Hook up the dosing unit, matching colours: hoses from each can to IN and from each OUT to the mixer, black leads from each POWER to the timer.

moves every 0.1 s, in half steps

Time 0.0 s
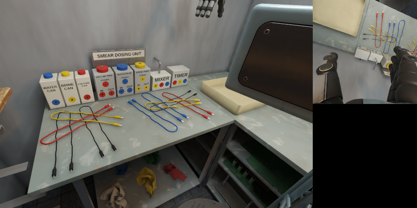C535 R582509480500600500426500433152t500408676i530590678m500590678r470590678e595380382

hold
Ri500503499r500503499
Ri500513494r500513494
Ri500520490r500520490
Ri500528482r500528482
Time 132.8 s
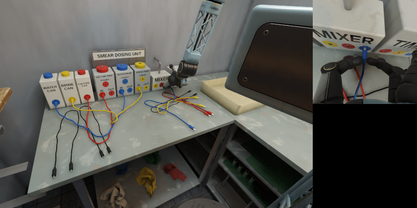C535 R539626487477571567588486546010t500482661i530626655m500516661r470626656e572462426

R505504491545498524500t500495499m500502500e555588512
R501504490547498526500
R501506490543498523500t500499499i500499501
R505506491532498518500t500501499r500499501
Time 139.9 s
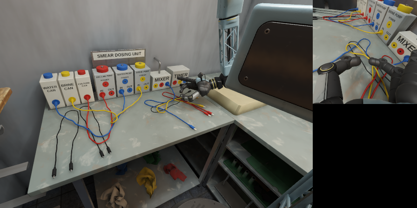C535 R550614439410544506500485599019t500478658i530625657m500520660r470625657e573475427

R509500455501424488500
R507502456503424488500
R504502457505424489500
R504504457507424490500
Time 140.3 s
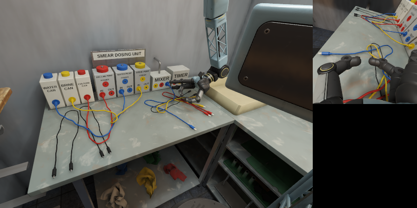C535 R552614427427552456441485579019t500478658i530625657m500520660r470625657e557477424

R502504459509424490500
R501506461511424491500
R499506462512424493500
R499506462514424496500
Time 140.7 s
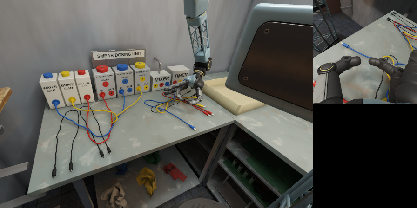C535 R553615419458560431410485541019t500478658i530625657m500520660r470625657e536478416

R499508460514424496500
R499508460514426496500
R497508462515426500500
R499510462514426502500
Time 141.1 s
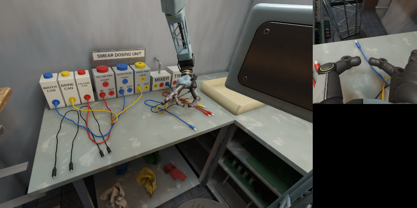C535 R554617409504569427403485481019t500478658i530625657m500520660r470625657e513476403

R499514462512430501500
R497516466508444500500
R499518475506462502500
R500518485504478501500
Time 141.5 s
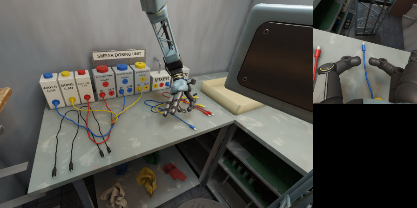C535 R554620403530573439419485443019t500478658i530625657m500520660r470625657e497475388

R502512494502490499500
hold
R500502500
hold
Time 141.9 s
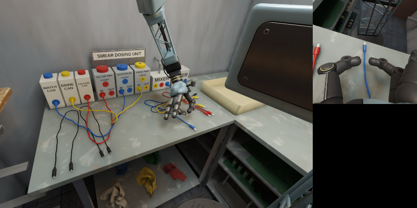C535 R554622402533574441422487439019t500478658i530625657m500520660r470625657e495476386

hold
R501502498
R509512484503500503500
R520526468507500504500e501494502
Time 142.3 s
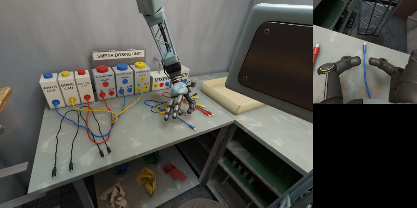C535 R555623401532575442422486439019t500478658i530625657m500520660r470625657e495477386

R524536461509500505500e505496506
R521540463509498505500
R516536473508498502500
R506532485
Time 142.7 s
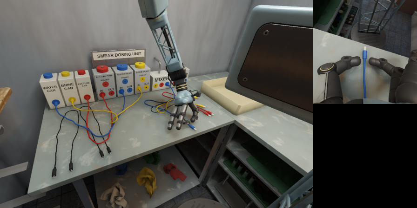C535 R560632393531579447423488438019t500478658i530625657m500520660r470625657e495478387

R502526494502500501500
R501520498
R500512500
hold
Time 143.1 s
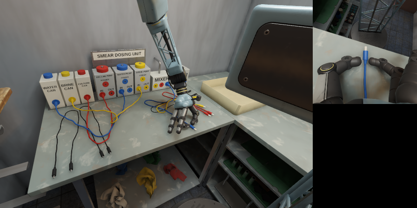C535 R560635392531579447423489438018t500479656i530625657m500520660r470625657e496481387

Rt500499502
hold
Rt500498503
hold
Rt500500502m500498500
Rt500503502m500495500
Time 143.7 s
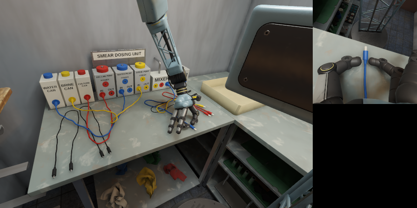C535 R560635392531580448422489438017t500479656i530625657m500520660r470625657e495481387

hold
R496508499t500503501m500495500
Rt500503501m500495500
Rm500495500
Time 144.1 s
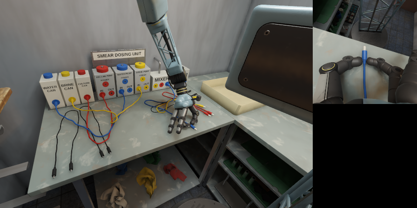C535 R560635393531580448422490438008t500482657i530625657m500514660r470625657e496481387

Rt500498502m500499500
Rt500499500i500499501m500497498r500498502
Ri500495504r500493506
Rt500501500i500493506m500496498
